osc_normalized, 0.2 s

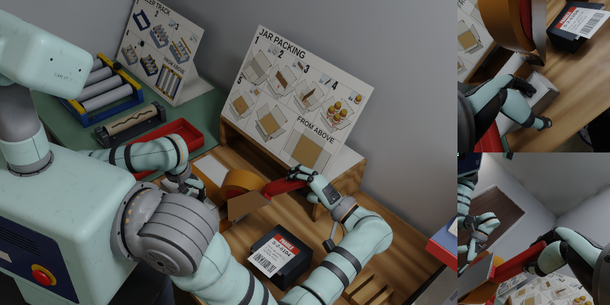R 389 -312 294, 27 88 -39, 15 37 92, 19, tips 8 20 105, 18 49 105, 5 55 107. L 336 -61 138, -32 14 -94, -85 39 35, 56, tips 13 -5 105, 18 -74 105, 4 -74 105. Base. Camera -361 -507 1084, 67 31 -68, 43 -90 0

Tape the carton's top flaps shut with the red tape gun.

[0.000, 0.000, 0.000, 0.000, 0.000, 0.000, 0.90, 0.000, 0.000, 0.000, 0.000, 0.000, 0.000, 0.000, 0.000, 0.000, 0.000, 0.000, 0.000, 0.000, 0.000, 0.000, -0.45, 0.000, 0.000, 0.000, 0.001, 0.006, 0.003, 0.000, 0.000, 0.000, 0.000, 0.000, 0.000]
